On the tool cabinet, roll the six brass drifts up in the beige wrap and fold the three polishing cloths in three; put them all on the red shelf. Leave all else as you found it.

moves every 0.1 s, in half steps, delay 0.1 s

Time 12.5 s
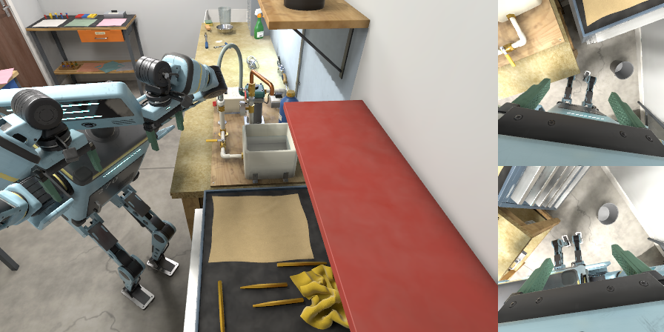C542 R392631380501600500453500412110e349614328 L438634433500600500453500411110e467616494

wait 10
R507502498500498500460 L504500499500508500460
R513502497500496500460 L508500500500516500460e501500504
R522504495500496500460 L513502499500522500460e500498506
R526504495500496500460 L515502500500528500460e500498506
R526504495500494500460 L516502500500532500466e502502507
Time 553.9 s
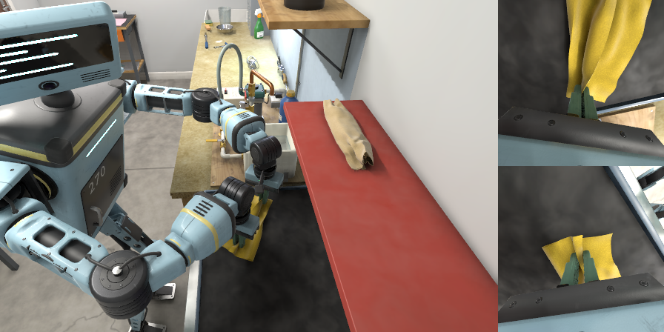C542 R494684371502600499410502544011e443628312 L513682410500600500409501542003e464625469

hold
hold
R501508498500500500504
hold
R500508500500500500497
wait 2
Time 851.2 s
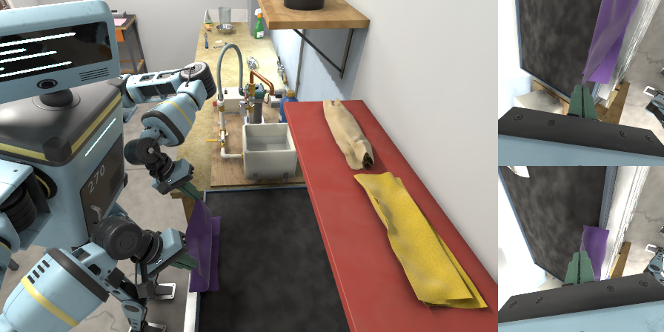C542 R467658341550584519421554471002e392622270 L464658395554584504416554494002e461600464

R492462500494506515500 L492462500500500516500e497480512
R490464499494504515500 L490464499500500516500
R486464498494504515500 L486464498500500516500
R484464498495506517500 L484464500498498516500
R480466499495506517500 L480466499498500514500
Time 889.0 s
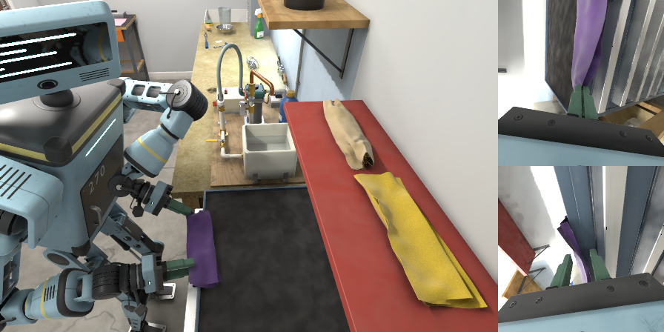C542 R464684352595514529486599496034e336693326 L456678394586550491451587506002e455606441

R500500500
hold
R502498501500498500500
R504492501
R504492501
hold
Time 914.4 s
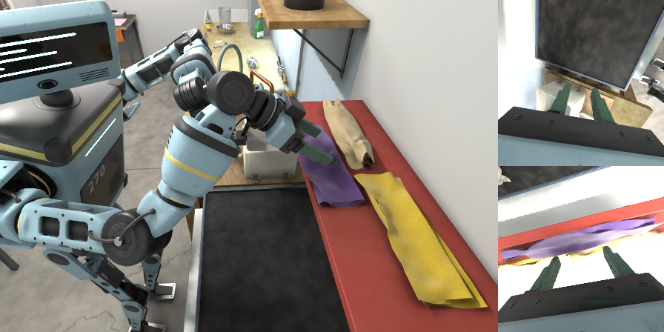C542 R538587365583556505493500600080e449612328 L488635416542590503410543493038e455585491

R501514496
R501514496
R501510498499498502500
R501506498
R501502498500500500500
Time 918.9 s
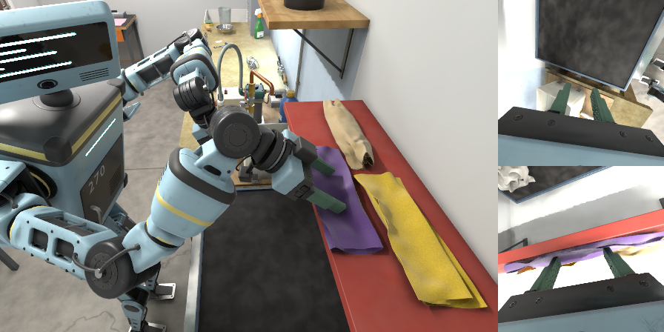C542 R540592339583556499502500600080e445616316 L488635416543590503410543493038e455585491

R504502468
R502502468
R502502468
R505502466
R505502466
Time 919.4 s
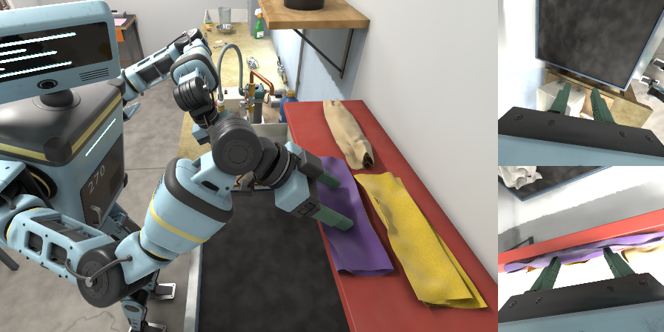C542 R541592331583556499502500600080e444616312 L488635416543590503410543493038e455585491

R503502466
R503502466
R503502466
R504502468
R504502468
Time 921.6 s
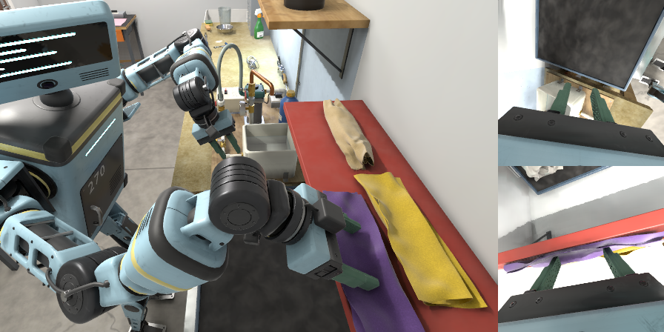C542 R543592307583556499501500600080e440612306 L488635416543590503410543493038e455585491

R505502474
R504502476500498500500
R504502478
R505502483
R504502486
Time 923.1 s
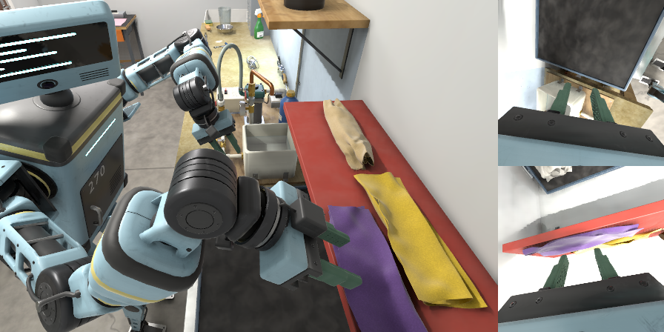C542 R529583301581558499501500600038e433611297 L488635416543590503410543493038e455585491

R414526510500502515500
R436556508499502518500
R459582506501502521500e484544481
R474598505502504523500
R478598506502504523500
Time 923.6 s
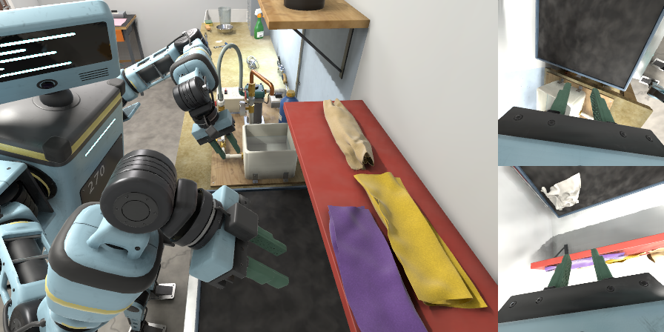C542 R512597303572569497504501600038e427622289 L488635416542590503410543493038e455585491

R478594505501504521500
R480596505501504521500e474528481
R493596504501502519500e479522484
R510594503502502517500
R524594502500502516500
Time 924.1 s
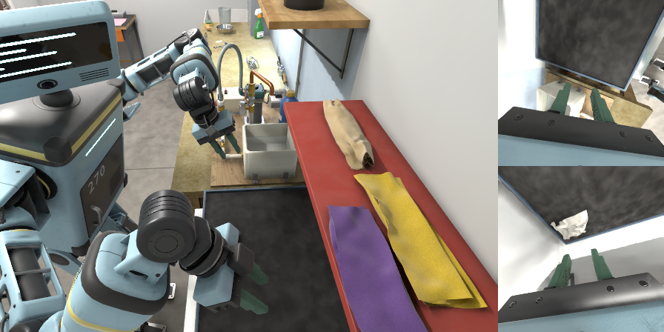C542 R508623304558581495507501600038e422630286 L488635416543590503410543493038e455585491

R532588502500502515500
R532588502501502513500
R532588502499500512500
R537586501499500512500
R543582503499502510500
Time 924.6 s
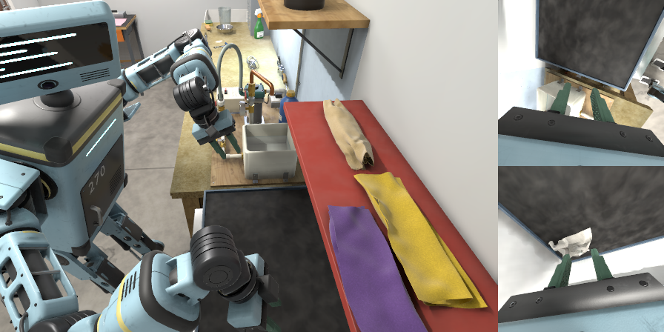C542 R517647305546588494508502600038e426637291 L488635416543590503410543493038e455585491

R553576504500500508500
R559568503
R558556501499498502500
R549546501498500501500
R539532502498500501500
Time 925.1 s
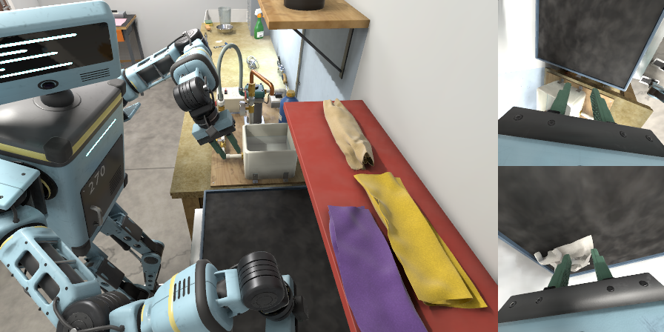C542 R531666305541591495508502600038e436638303 L488635416543590503410543493038e455585491

R529522501
R515510500
hold
R500500500500500500500
hold
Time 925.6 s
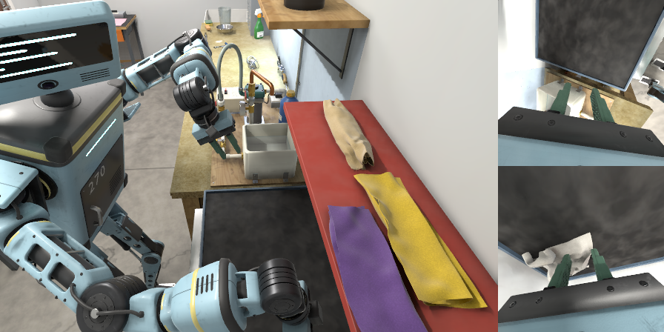C542 R536670306540591494508503600038e438637307 L488635416543590503410543493038e455585491

hold
hold
hold
R504506499500498500500
R509514496
R513522497502496501500
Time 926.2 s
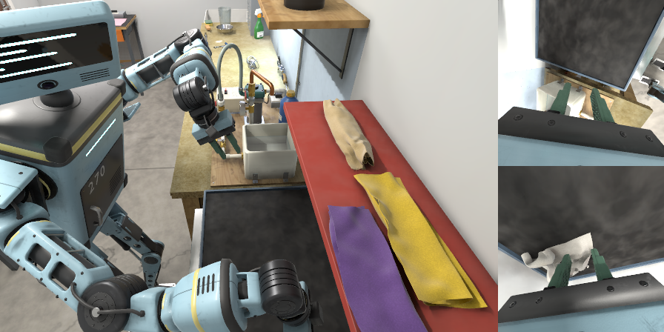C542 R537672305540591494507503600038e439637308 L488635416543590503410543493038e455585491

R516526496502494499500
R516528496502494499500
R516528496502494499500
R515524498502494499500
R513520497502496501500
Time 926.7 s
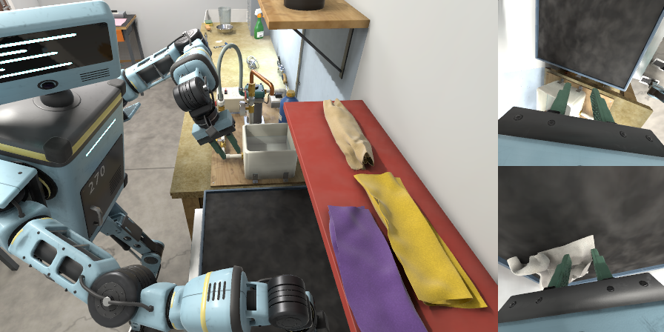C542 R541679304541591499501501600038e442636313 L488635416543590503410543493038e455585491

R509516496502498501500
R507512498
hold
R500500500500498500500
hold
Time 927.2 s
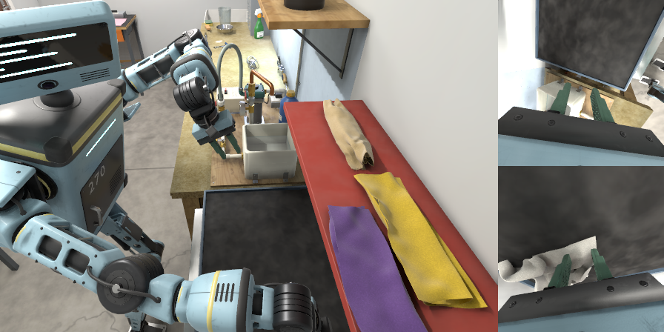C542 R543681304541591500500500600038e444634317 L488635416543590503410543493038e455585491

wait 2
R500502500
R502504501
R502506501
R500504500
R500504500
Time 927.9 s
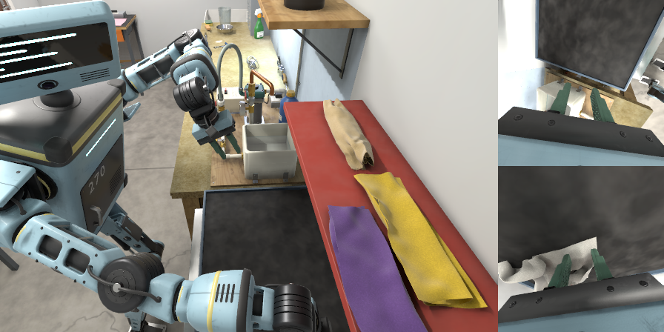C542 R543682304540591500499500600038e444634317 L488635416543590503410543493038e455585491

R500504500
R500504500
R500504500
R500506500
hold
R500500500
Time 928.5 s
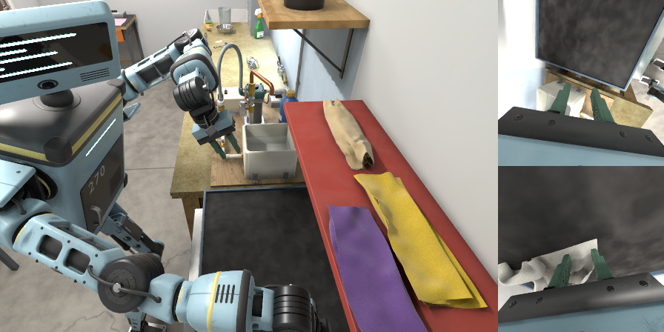C542 R543683304541591500499500600038e444634317 L488635416543590503410543493038e455585491

hold
hold
hold
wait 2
R500502500500500500492
R500504500
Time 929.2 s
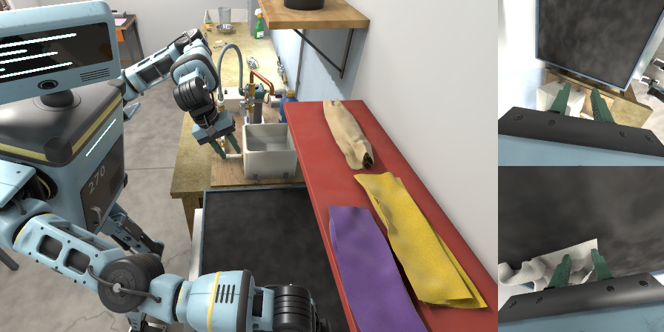C542 R543683304541591500499500600030e445634317 L488635416543590503410543493038e455585491

R500506500
hold
R500508500
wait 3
R500508500500500500493
hold
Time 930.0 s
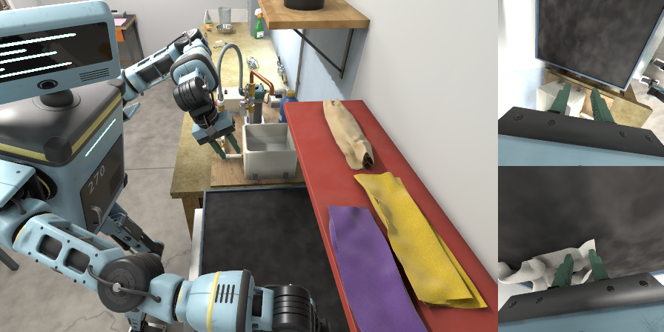C542 R543683304541591500499500600027e444635317 L488635416543590503410543493038e455585491

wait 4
R499510498
hold
hold
R499510498499502502493
hold
R498508499499500502500
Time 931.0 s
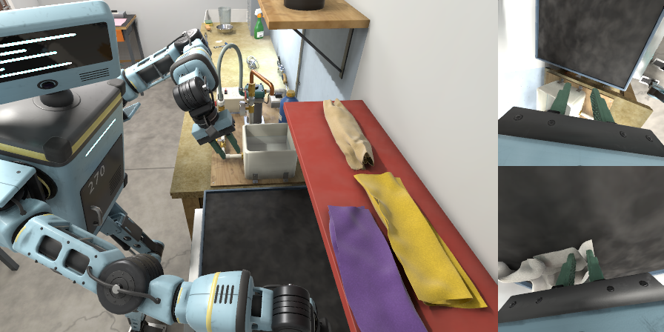C542 R543683304541591500500500600016e444635317 L488635416543590503410543493038e455585491

hold
R499510498
hold
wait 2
R499510498499500502493
hold
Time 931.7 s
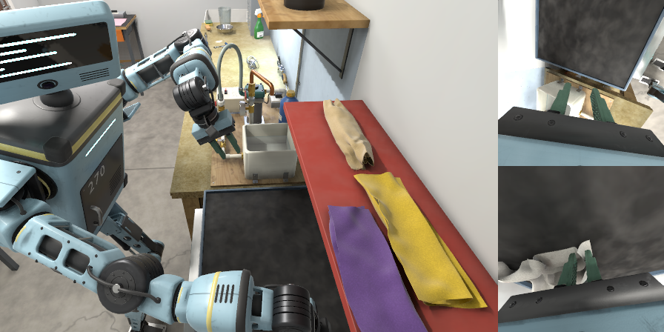C542 R543683304541591500499500600015e444635317 L488635416543590503410543493038e455585491

hold
hold
R498508499
hold
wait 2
R499510498500500500495
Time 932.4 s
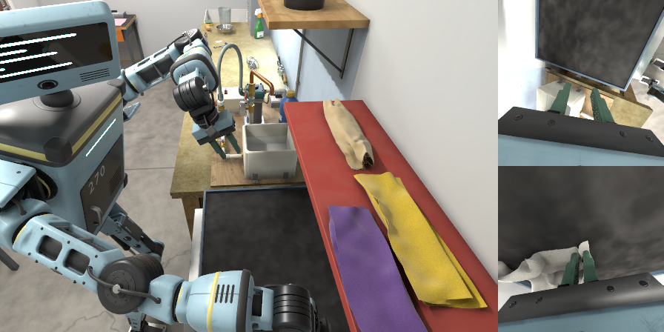C542 R543683304541591500499500600009e444635317 L488635416543590503410543493038e455585491

R501510498500500500495
hold
R499510498
hold
hold
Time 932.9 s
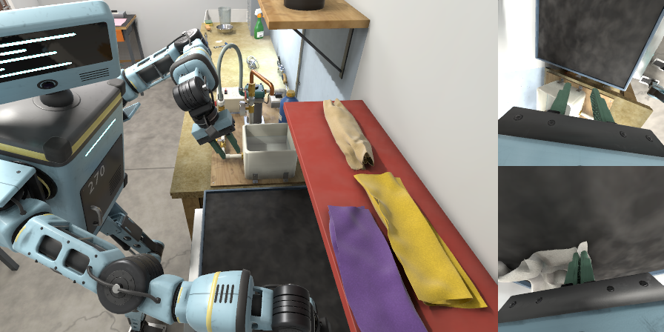C542 R543683304542591500499500600002e444635317 L488635416543590503410543493038e455585491

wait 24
R499512498
hold
R499510498
hold
hold
hold
hold
hold
hold
hold
hold
hold
hold
hold
hold
hold
hold
hold
hold
hold
hold
hold
hold
hold
R497504505
R492498514501500502500
R488490524501498502500
R486484529499496502500
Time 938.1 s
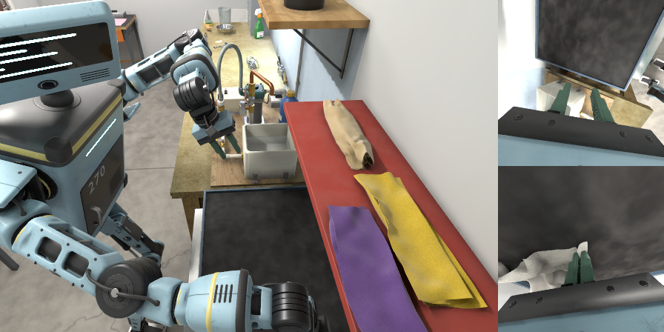C542 R542683306541591501499500600002e442637314 L489635416542590503410543493038e455585491

R484486535499492502500
R483492539501486502500
R483496541501484502500
R483500541499484502500
R482500543500484500500
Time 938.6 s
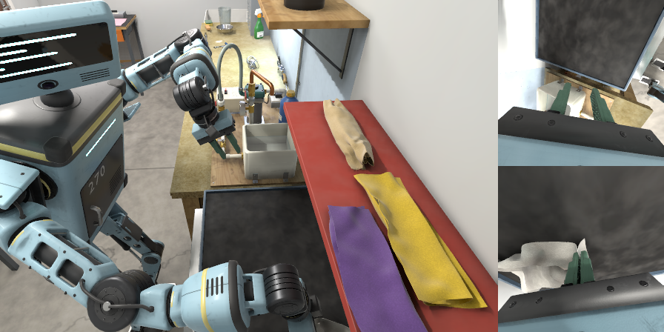C542 R538680316539592505488500599002e439641310 L488635416543590503410543493038e455585491

R480500542502484501500
R481502540501484502500
R483500541499484502500
R482502543499482502500
R480502542502478501500
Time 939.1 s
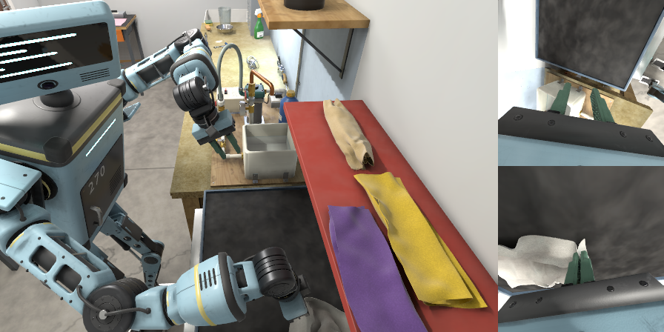C542 R533679328537592510473500596002e437645308 L488635416543590503410543493038e455585491

R481500540502474501500
R481500540499472502500
R479500540499472502500
R479502540499472502500
R477502539501472502500
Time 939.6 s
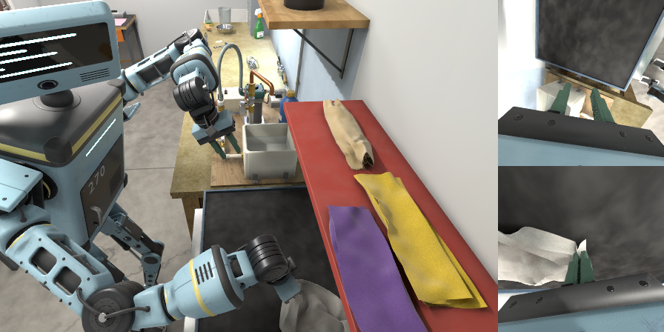C542 R527679339533593519451500587002e436646308 L488635416543590503410543493038e455585491

R477500539502472501500
R474500535500474500500
R473500532499474502500
R472500528501472502500
R473500524502472501500
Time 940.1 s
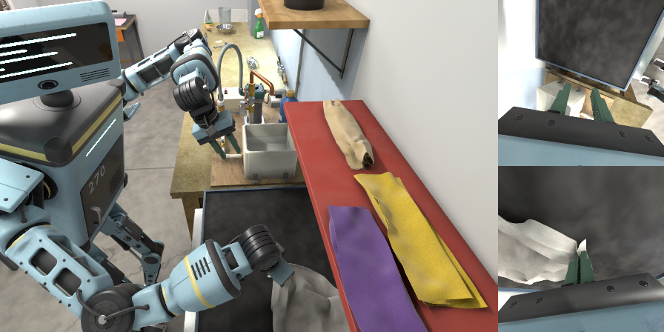C542 R520680349526593526430500571002e435648307 L488635416543590503410543493038e455585491

R472500519500472500500
R471500517499472502500
R469500517499472502500
R467502516500472500500e493512496
R467502514500472500500
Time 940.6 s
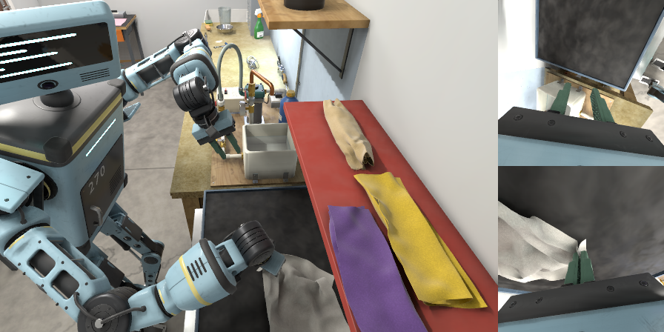C542 R512680354518593532414499550002e433650306 L488635416543590503410543493038e455585491

R468500510499472502500
R470500504499472502500
R469500500500474500500
R466502495500474500500
R465500491499472502500
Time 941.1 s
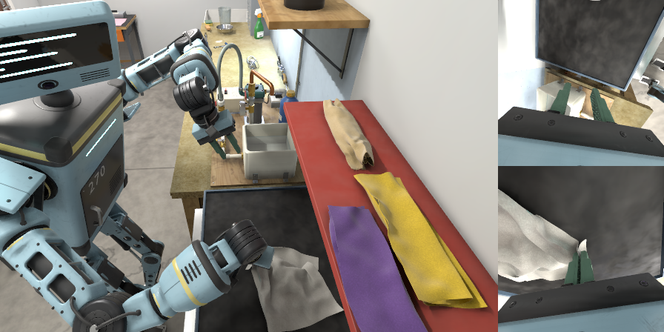C542 R504680356509593535404500527002e431650303 L488635416543590503410543493038e455585491

R466500481499472502500
R467502475500472500500
R467502468500474500500
R469500467499474502500
R475500471499478502500
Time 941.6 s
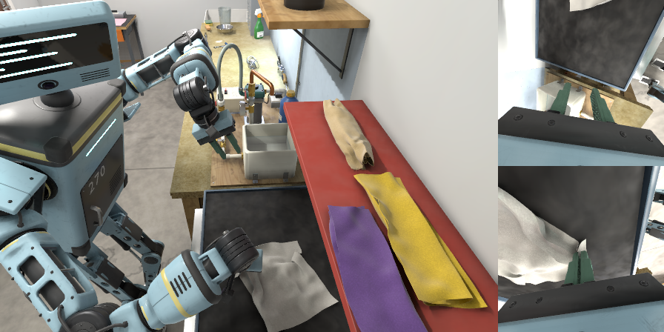C542 R494680349500594535400500501002e426650297 L488635416543590503410543493038e455585491

R479500476500482500500
R482502481500486500500
R487500486498490501500
R494500492499494502500
hold
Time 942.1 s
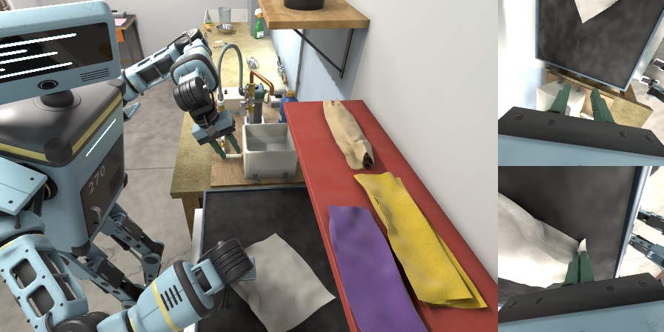C542 R490680344495594534401499487002e424649294 L488635416543590503410543493038e455585491

R500502500500500500500
hold
hold
R499498504 L503506495501506502500
R496498507 L507514489503510505500
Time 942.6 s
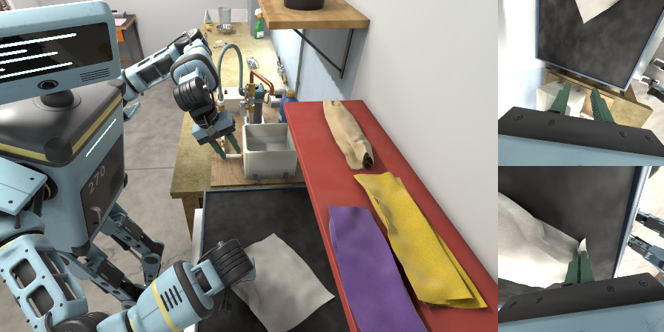C542 R489680344494594534401499487002e424649294 L488635416542591503410542494038e455585490

R492500508500502500500 L510520484502514507500
R489500510 L513524481502518509500
R489500511500502500500 L514528479503520511500
R491500512500504500500 L514528479504522509500
R491498512 L514528479504522509500
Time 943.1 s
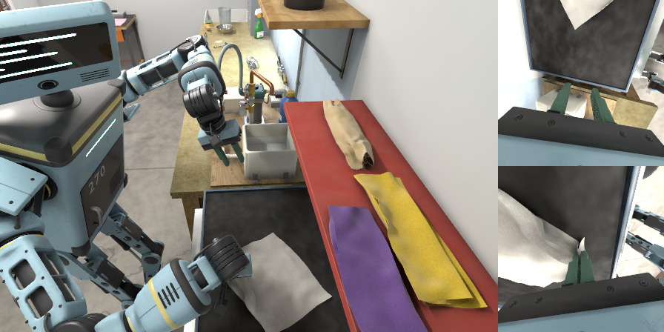C542 R487680346495594534401499488002e423650294 L492642411535594499407535510038e458591487

R489498511500502500500 L516528479504522509500
R489498511500502500500 L516528479503522511500
R489500511 L514528479505522512500
R489500511501502498500 L514528479506520510500
R489500511 L514530479504520509500
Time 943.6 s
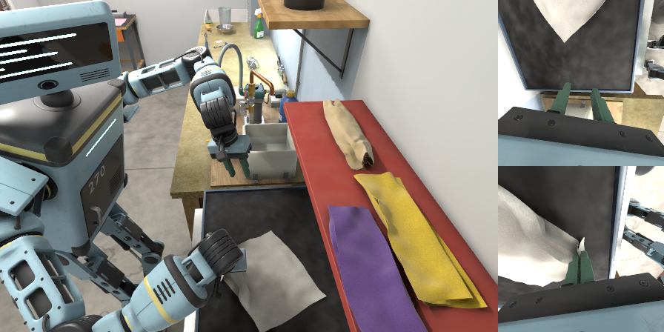C542 R484680350496594534400499490002e422651293 L496649405525597497408524531038e461597480

R489498511500504500500 L514528479504522509500
R488498513 L514528479504522509500
R489498511500502500500 L515528481503520511500
R491500512500502500500 L515528481503520511500e502516468
R491498512500502500500 L514528479504522509500
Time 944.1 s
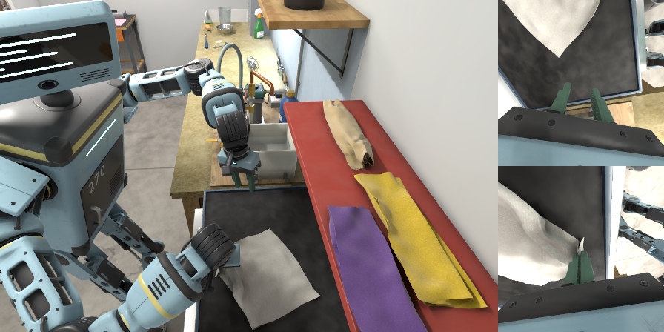C542 R481679353498594534400500493002e421652292 L500657400514599497414514549038e462604472

R488498513500502500500 L514528479504522509500
R489498511 L516526479504522509500
R489500511500502500500 L513526481504520509500
R491500510500504500500 L513524483504518509500
R492500508 L512520487502516507500
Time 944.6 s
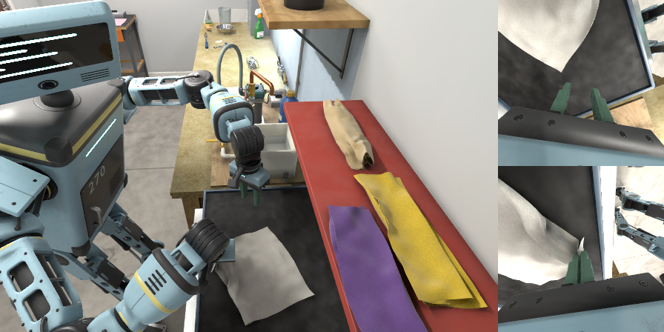C542 R478679356498594534400500495002e420652292 L504664394504600499425504566038e462610460

R494500507 L509514490503512505500
R495500505 L504512493501508502500
R497500503
L502502499500502500500
hold
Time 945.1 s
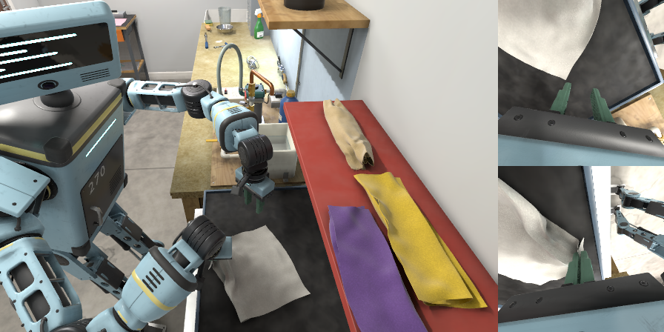C542 R477679357499594534400500496002e420653292 L505667392500600500430500572038e461612455

hold
L501500498500492500500
L501502496498482499500
L502506492498476501500
L504508493496472501500
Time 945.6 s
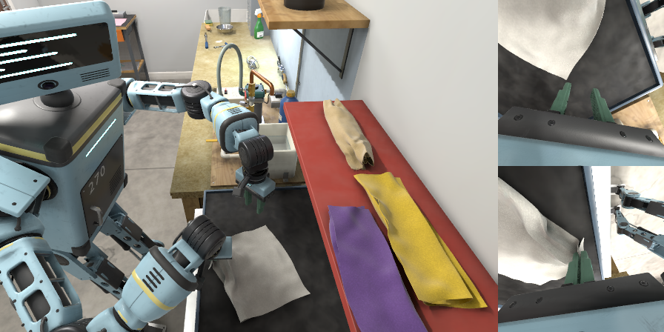C542 R477679357499594534400500496002e420653292 L506668392500600499425501566038e461613454

L504508491496468501500
L504508491496466501500
L503508490496468501500
L504508491496468501500e497498495
L504508491496466501500e498498493
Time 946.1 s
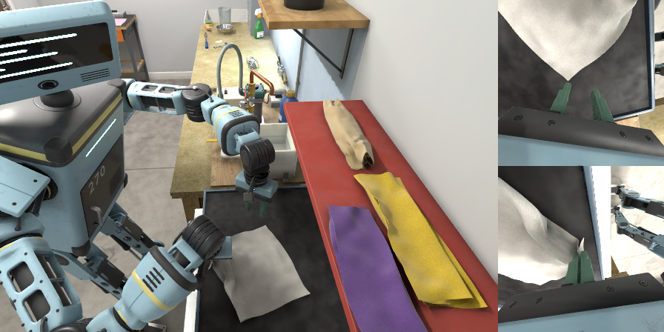C542 R477679357499594534400500496002e420652292 L507670389500600495409502541038e461614453

L504506491496466501500e499502496
L503510490496466501500
L504506491496466501500
L505506489496468501500
L503508488496468501500
